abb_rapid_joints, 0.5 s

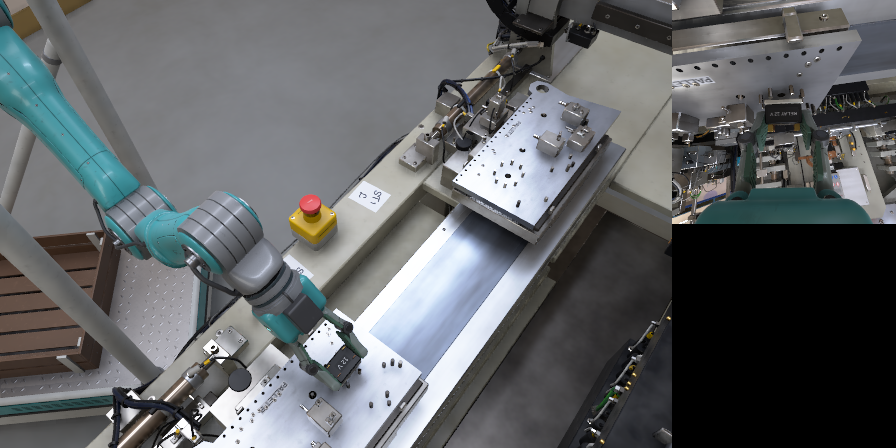R joints 47 48 88 5 -96 3, 870 -580 187, 50 -41 -76, 71 69 10, 41. Camera 884 -825 834, 0 58 -81, 99 -8 -6
MoveAbsJ [47.0,47.8,88.1,5.3,-95.7,3.4], vmax, fine, tool0;
g_MoveTo 40.8;

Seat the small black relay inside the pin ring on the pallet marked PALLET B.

MoveAbsJ [45.4,41.6,94.2,0.5,-86.4,0.3], vmax, fine, tool0;
g_MoveTo 31.3;
